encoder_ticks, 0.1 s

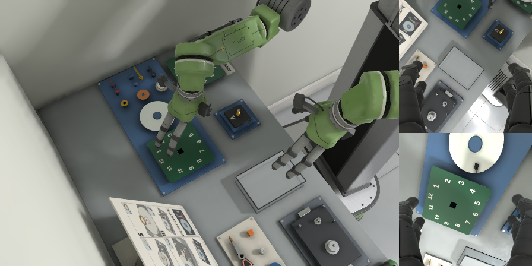R joints -22 5 32 70 135 124 -53, 529 -28 81, 13 2 -99, -85 -51 -12, 126, tips 18 -79 143, 18 78 144, -18 78 144, -18 -78 144. L joints 11 -37 40 130 132 160 156, 347 164 212, 31 -28 -91, -71 -70 -2, 126, tips 18 74 147, 18 -74 147, -18 -74 147, -18 74 147. Torso joints 789. Base. Camera 718 499 1054, -20 -45 -87, -92 39 1
1802,2105,2414,2843,3585,3461,1449,126,18,-79,143,18,78,144,-18,78,144,-18,-78,144,2176,1633,2509,3528,3545,3870,3821,126,18,74,147,18,-74,147,-18,-74,147,-18,74,147,789,0,0,2048

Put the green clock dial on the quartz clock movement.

1792,2233,2333,2733,3606,3450,1644,126,18,-80,143,18,80,143,-18,80,143,-18,-80,143,2177,1631,2509,3529,3546,3871,3820,126,18,74,147,18,-74,147,-18,-74,147,-18,74,147,789,0,0,2048
